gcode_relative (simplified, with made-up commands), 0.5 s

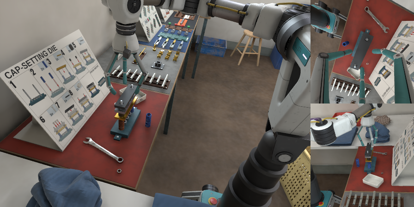R 545 -45 162, 0 0 -100, 99 -12 0, 74, tips 0 -43 199, 38 22 200, -38 22 200. Base. Camera 313 574 597, 15 -79 -60, -96 -25 9

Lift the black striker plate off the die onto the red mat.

G91 G1 X-1.3 Y1.1 Z-1.5 A0.0 B-0.2 C2.3 S74.3
